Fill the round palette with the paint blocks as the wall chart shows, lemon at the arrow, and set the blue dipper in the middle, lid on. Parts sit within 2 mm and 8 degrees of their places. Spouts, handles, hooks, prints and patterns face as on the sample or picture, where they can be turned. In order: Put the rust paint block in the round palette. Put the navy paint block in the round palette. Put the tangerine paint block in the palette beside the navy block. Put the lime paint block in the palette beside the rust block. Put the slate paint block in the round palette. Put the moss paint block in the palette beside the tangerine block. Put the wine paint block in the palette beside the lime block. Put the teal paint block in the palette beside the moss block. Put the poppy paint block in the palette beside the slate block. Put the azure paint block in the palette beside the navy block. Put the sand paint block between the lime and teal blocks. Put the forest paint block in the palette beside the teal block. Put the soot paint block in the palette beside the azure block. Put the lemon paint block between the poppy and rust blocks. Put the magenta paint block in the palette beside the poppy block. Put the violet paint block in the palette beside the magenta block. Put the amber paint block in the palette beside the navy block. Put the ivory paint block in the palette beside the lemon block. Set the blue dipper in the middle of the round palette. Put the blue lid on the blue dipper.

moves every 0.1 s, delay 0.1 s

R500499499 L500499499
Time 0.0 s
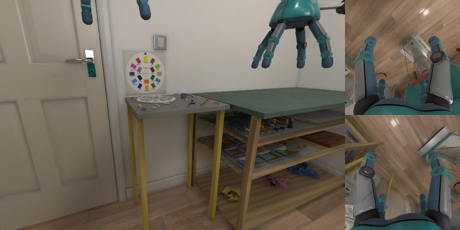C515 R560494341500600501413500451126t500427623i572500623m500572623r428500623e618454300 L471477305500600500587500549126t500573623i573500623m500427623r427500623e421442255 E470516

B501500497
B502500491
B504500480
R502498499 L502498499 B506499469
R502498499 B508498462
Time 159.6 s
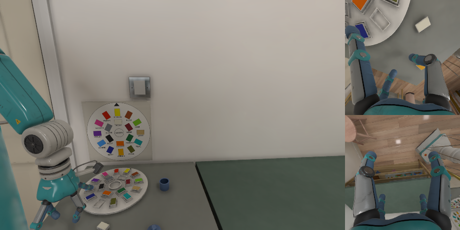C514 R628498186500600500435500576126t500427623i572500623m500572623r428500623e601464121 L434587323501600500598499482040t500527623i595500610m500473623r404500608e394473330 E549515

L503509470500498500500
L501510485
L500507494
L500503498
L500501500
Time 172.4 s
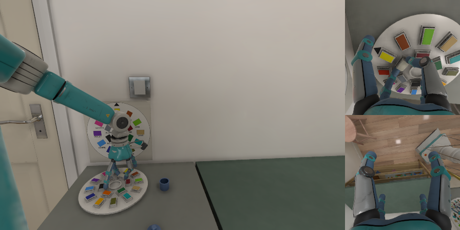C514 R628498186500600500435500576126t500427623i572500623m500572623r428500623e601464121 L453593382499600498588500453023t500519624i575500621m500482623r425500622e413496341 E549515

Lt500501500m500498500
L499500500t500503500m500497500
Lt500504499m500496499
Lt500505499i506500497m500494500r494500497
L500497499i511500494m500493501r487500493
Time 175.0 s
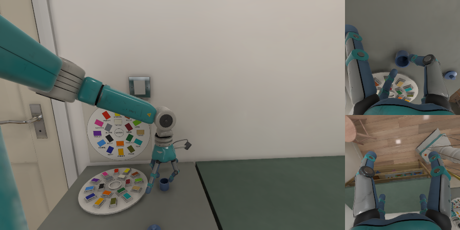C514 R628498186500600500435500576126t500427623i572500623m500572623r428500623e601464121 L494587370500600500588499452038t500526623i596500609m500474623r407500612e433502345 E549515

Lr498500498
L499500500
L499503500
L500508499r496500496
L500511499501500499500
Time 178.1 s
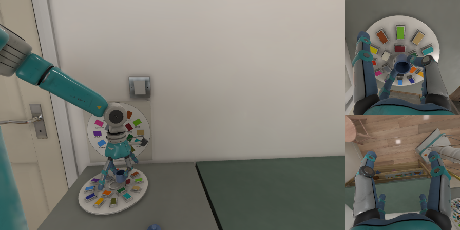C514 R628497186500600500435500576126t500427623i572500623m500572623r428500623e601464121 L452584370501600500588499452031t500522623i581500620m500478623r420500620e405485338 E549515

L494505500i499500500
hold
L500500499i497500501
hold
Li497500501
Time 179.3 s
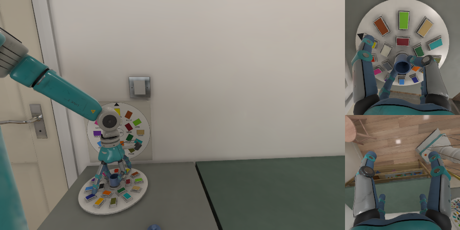C514 R628498186500600500435500576126t500427623i572500623m500572623r428500623e601464121 L450588370501600500588499452031t500522623i576500621m500478623r422500621e405487338 E549515

L499505500
L499503499
L499502499
hold
hold
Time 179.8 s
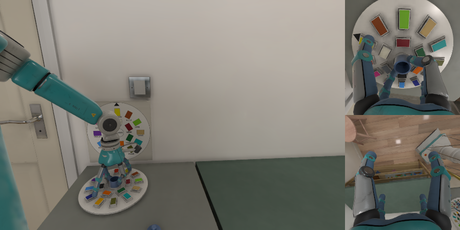C514 R628498186500600500435500576126t500427623i572500623m500572623r428500623e601464121 L450590370501600500588499452031t500522623i576500621m500478623r422500621e406488338 E549515

L500498500t500493497m500511496
Lt500498499m500504499
Lt500501500m500499500
L500499499t500502500m500498500
Lt500503500m500497500
Lt500502500
L499496500i501500499r499500499
L499492500i510500495r491500494
L500488499i514500492m500499500r487500491
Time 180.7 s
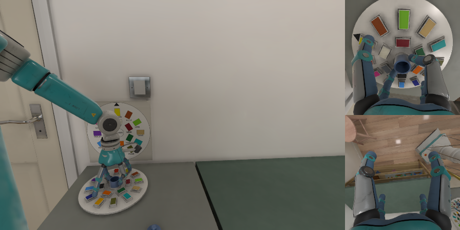C514 R628498186500600500435500576126t500427623i572500623m500572623r428500623e601464121 L450589370501600500588499452038t500526623i576500621m500475623r421500621e405487338 E549515

L502487498r489500493
L507490493i510500493r491500494
L515495484i508500494r494500495
L526498472r495500496
L535499461i504500497
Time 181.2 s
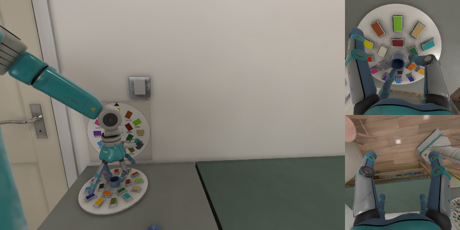C514 R628498186500600500435500576126t500427623i572500623m500572623r428500623e601464121 L455585365501600500588499452038t500526623i593500611m500474623r407500611e406486338 E549515

L541499455
L543500453r499500499
L543500453i501500499
L543500453e526527506
L537501459
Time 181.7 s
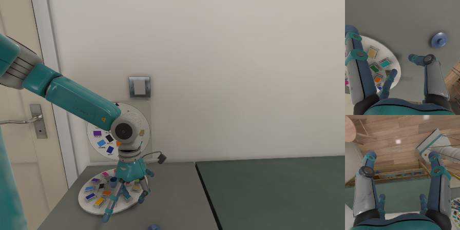C514 R628498186500600500435500576126t500427623i572500623m500572623r428500623e601464121 L477585340501600500588499452039t500526623i596500609m500474623r404500609e415497341 E549515

L531503466
L519504479
L509504489500501500500
L503503496
L500502499
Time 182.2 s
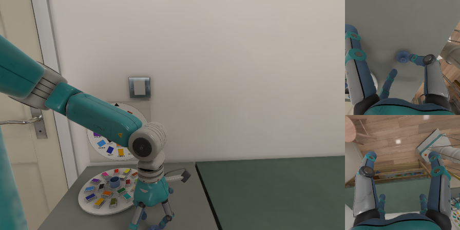C514 R628498186500600500435500576126t500427623i572500623m500572623r428500623e601464121 L489588327501600500588499452039t500526623i597500608m500474623r404500608e423506341 E549515

hold
hold
hold
L500500500t500495500m500506500
L500503500
L499507500t500495500m500506500
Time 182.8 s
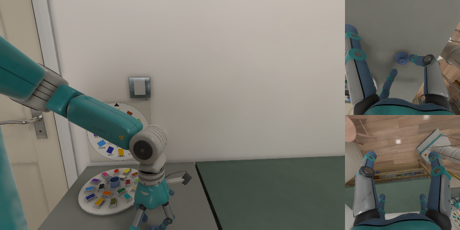C514 R628498186500600500435500576126t500427623i572500623m500572623r428500623e601464121 L489590328501600500588499452030t500522623i597500608m500478624r404500608e423507341 E549515

L499509500t500495500m500506500
L499508500t500495500m500506500
L499505500t500495500m500506500
Lt500495500m500506500
Lt500495500m500506499
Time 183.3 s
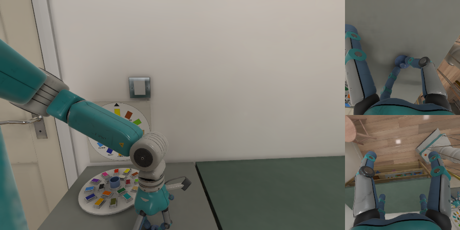C514 R628498186500600500435500576126t500427623i572500623m500572623r428500623e601464121 L489593328501600500588499452016t500515623i597500608m500486624r404500608e423509340 E549515

Lt500495500m500506499
Lt500495500m500506500
L500497500t500499500m500503500
L500493500t500495497i498500501m500508496r501500501
L500486500t500490493i495500504m500515490r505500504
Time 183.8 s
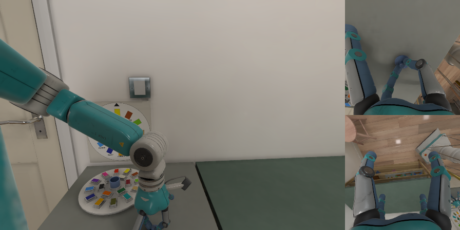C514 R628498186500600500435500576126t500427623i572500623m500572623r428500623e601464121 L489591328501600500588499452009t500512623i595500609m500490624r404500609e423508341 E549515

L498479501t500486491i495500504m500520486
L492475507i495500504m500518488r505500504
L485476515i495500504r505500504
L474484527i495500504r505500504
L465491538i494500504r506500504
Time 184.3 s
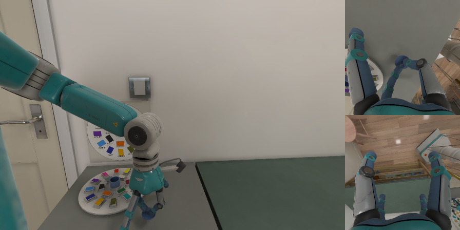C514 R628498186500600500435500576126t500427623i572500623m500572623r428500623e601464121 L480581337501600500588499452007t500511623i588500615m500491622r411500615e416497342 E549515

L458496544i494500504r506500504
L457498546i494500504r506500504
L456499547i494500503r506500503
L457499546i494500503r506500503
L461500541i494500503
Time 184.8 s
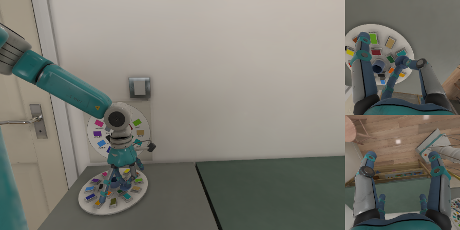C514 R628498186500600500435500576126t500427623i572500623m500572623r428500623e601464121 L460581360501600500588499452007t500511623i580500619m500491622r420500620e405483338 E549515

L468502533i495500502r505500502
L480503520
L490503510
hold
L499500500
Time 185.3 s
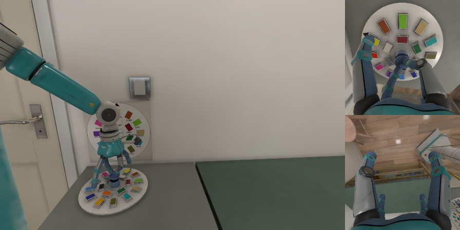C514 R628498186500600500435500576126t500427623i572500623m500572623r428500623e601464121 L450583370501600500588499452007t500511623i575500621m500491622r424500621e404483338 E549515

L500500499
hold
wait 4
L500500500
L499502500
L499504500
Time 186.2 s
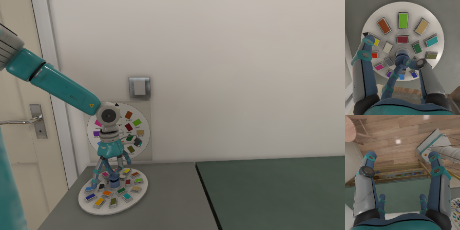C514 R628498186500600500435500576126t500427623i572500623m500572623r428500623e601464121 L450584370501600500587499452007t500511623i575500621m500491622r424500621e404483338 E549515

L499505500
L499505500
hold
L500501500
hold
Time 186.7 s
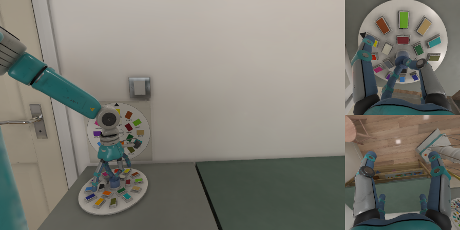C514 R628498186500600500435500576126t500427623i572500623m500572623r428500623e601464121 L450586370501600500588499452007t500511623i575500621m500491622r424500621e405485338 E549515

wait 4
L500499499t500493497m500509495
Lt500501500m500501500
L499499500t500502500m500499500
L499499500t500503500m500497500
Lt500503500m500496500
Lt500508500i506500497m500490500r494500497
L500497500t500515500i513500493m500483500r489500494
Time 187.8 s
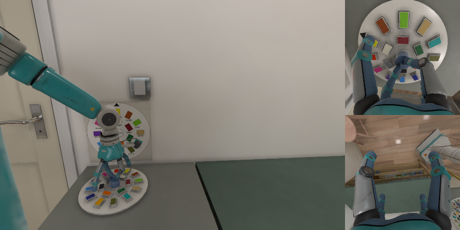C514 R628498186500600500435500576126t500427623i572500623m500572623r428500623e601464121 L450586370501600500588499452017t500516623i576500621m500486623r424500621e405485338 E549515

L500493500t500521500i513500493m500477500r485500491
L500484499t500516500i514500491
L500474498i510500493r492500495
L500466491m500495500r494500496
L501462483i504500497r495500496
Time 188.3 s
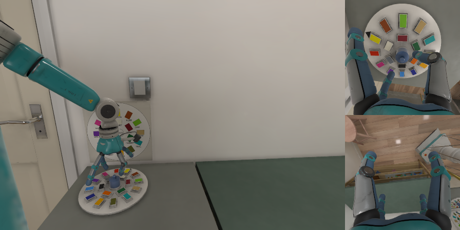C514 R628498186500600500435500576126t500427623i572500623m500572623r428500623e601464121 L450576369501600501587499451059t500537623i594500611m500464623r407500612e402477337 E549515

L501466476i503500498
L502472473r498500498
L501482480
L500491489r499500499
L500497495
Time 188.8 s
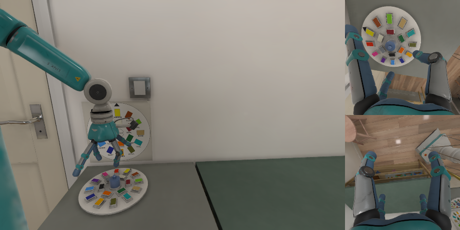C514 R628498186500600500435500576126t500427623i572500623m500572623r428500623e601464121 L451564358501600501587500452060t500537623i596500609m500464623r404500609e400464333 E549515

hold
hold
hold
hold
hold
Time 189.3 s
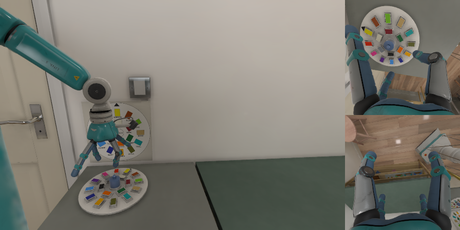C514 R628498186500600500435500576126t500427623i572500623m500572623r428500623e601464121 L451564358501600500587499452060t500537623i596500609m500464623r404500608e400464333 E549515

hold
hold
hold
hold
hold
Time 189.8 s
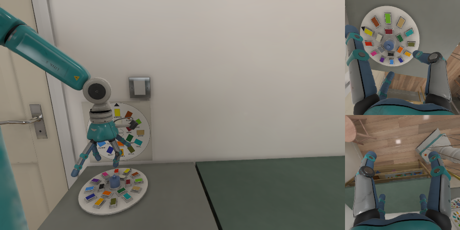C514 R628498186500600500435500576126t500427623i572500623m500572623r428500623e601464121 L451564358501600500587499452060t500537623i596500609m500464623r404500608e400464333 E549515

done
